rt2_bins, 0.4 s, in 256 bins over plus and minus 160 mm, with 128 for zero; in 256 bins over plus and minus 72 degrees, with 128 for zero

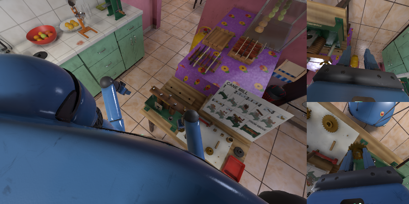R 352 -74 942, 0 -1 -100, -50 86 -1, 31. L 421 395 1014, 41 -11 -90, 26 97 0, 41. Base. Camera 88 26 1731, 41 19 -89, 41 -91 0

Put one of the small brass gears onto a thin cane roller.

0 143 182 178 133 121 128 207 128 128 128 128 128 128 144 128 128 128
